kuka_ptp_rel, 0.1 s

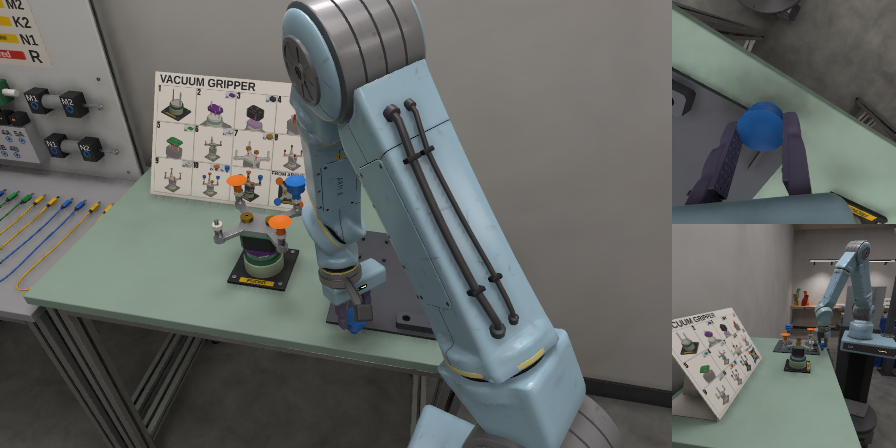R joints 15 35 -21 130 13 35 -33, 351 -182 53, -18 10 -98, 49 87 0, 36. Torso joints 561. Base. Camera 149 261 651, 35 -70 -62, -89 -46 2

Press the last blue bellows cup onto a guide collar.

PTP_REL {A1 -1.66, A2 -1.17, A3 -2.00, A4 -0.67, A5 -0.92, A6 2.59, A7 -0.57}
GRIP(26.6)
